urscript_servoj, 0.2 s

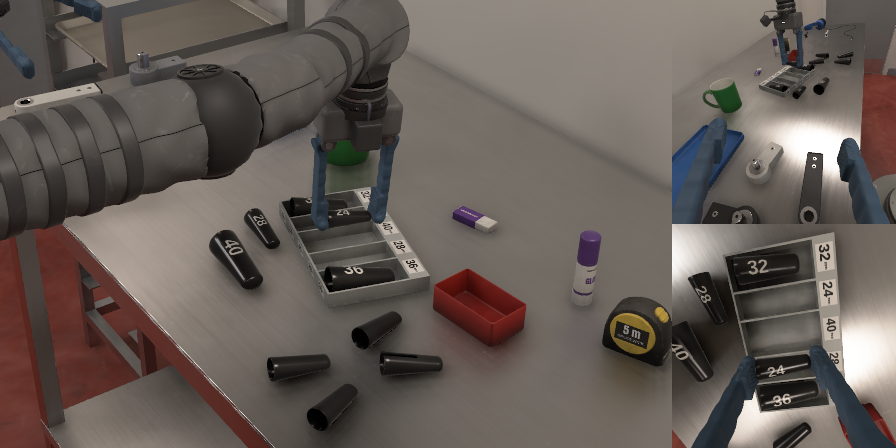R joints 90 2 -100 39 -108 99 -70, 681 -27 924, -3 7 -100, 97 -23 -5, 59. L joints -9 63 23 96 -80 88 -111, 479 427 1036, 45 -81 -37, -89 -36 -29, 124. Camera 38 -1047 1668, 44 72 -53, 85 -52 1
servoj([1.5638, 0.0277, -1.7511, 0.6860, -1.8834, 1.7225, -1.2196]) # right
rq_move(134) # right
servoj([-0.1582, 1.1030, 0.4053, 1.6790, -1.3946, 1.5327, -1.9327]) # left
rq_move(0) # left

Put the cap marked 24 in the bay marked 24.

servoj([1.5194, 0.0395, -1.6390, 0.7418, -1.8554, 1.5446, -1.1069]) # right
rq_move(143) # right
servoj([-0.1587, 1.1028, 0.4061, 1.6800, -1.3950, 1.5323, -1.9317]) # left
